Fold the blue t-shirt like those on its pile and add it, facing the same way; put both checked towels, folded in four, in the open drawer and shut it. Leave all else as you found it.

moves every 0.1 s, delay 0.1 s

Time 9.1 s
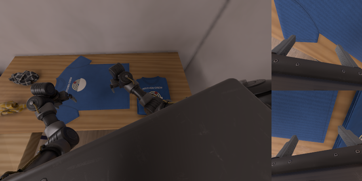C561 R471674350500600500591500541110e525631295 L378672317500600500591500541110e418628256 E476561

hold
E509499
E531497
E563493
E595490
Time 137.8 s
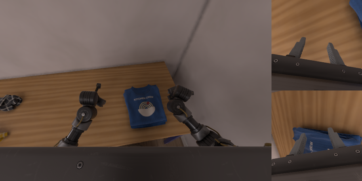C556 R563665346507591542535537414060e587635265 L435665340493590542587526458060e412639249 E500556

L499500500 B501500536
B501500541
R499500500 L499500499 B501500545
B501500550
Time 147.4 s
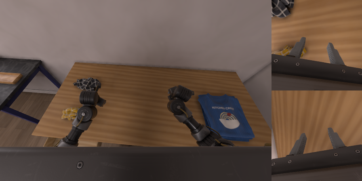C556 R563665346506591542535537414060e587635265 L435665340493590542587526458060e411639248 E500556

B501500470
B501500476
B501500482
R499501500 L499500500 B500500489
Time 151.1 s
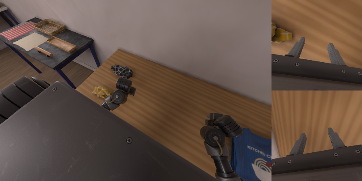C557 R614665296528591532485537408060e591635213 L484674355507595530597501477063e428639289 E531557

L489506500496483497500
L489506500496484496500
L489507499496484496500
L490506499496484498500
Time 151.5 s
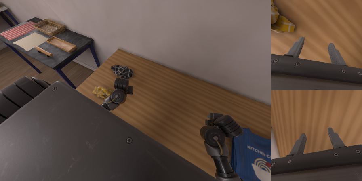C557 R614665296528591532485537408060e591635213 L480676354505596526600495499066e429639287 E531557

L489506499496484499500
L489507500496483498500
L489507500496483498503
L490506500496484499500
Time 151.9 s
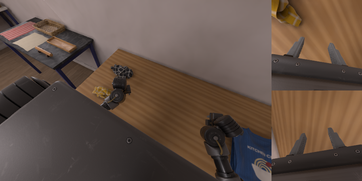C557 R614665296528591532485537408060e591635213 L475679354501598520596493527066e428639288 E531557

L490506500495483499500
L490506500495483499500
L490506500496483499500
L490507500496483498500
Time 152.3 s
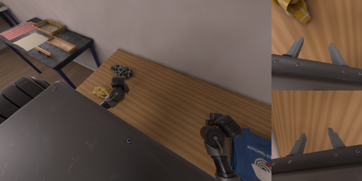C557 R614665296528591532485537408060e591635213 L471682354499599514587494549069e429639289 E531557

L491507500496484498500
L491506500496484499500
L491506500496483499500
L491507500495483499500
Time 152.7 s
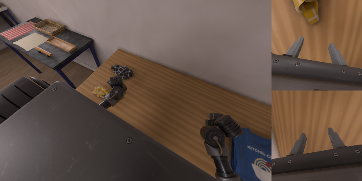C557 R614665296528591532485537408060e591635213 L467685354499600508572496570069e430639290 E531557

L491507501495483499500e503499506
L491506502496484499500e504499506
L492505501496485498500e504500504
L496504500498490499500
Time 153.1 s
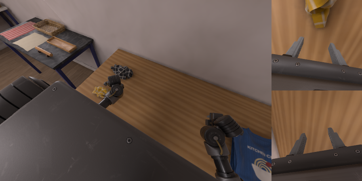C557 R614665296528591532485537408060e591635213 L463687355500600500552500585069e433639292 E531557

hold
hold
hold
L494510508500500500494
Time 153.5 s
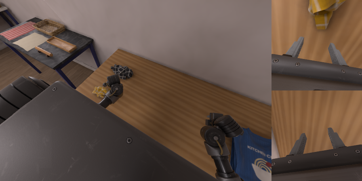C557 R614665296528591532485537408060e592635213 L462688356500600500549500587069e433639292 E531557

L488520515500500500487
L489522513
L491520509
L495516505
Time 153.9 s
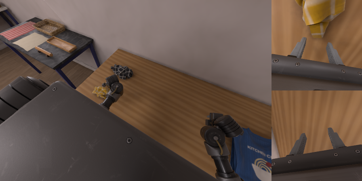C557 R613665296528591532485537408060e592635213 L458697360500600500549500587056e444640291 E531557

L497514502
L498512501
L499510501
L500508500
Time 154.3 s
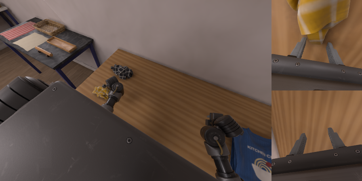C557 R614665296528591532485537408060e592635213 L457703361500600500549500587056e451640291 E531557

L500507499
hold
hold
hold
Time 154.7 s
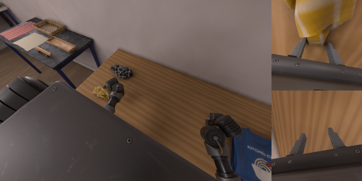C557 R614665296528591532485537408060e592635213 L457704361500600500549500587056e453640290 E531557

hold
hold
L499499501
hold
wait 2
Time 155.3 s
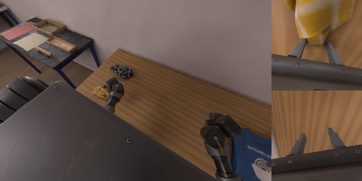C557 R614665296528591532485537408060e592635213 L457704361500600500549500587056e453640290 E531557

L500500500500500500470
hold
hold
hold
hold
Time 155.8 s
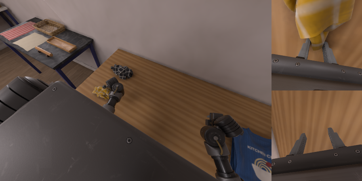C557 R614665296528591532485537408060e592635213 L457704361500600500549500587026e453640290 E531557

hold
L500500500500500500490
L500500500500500500490
L500500500500500500492
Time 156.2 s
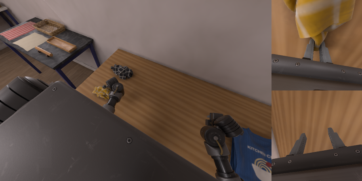C557 R614665296528591532485537408060e592635213 L457704361500600500549500587016e453640290 E531557

L500500500500500500492
L500500500500500500492
hold
L500500500500500500495
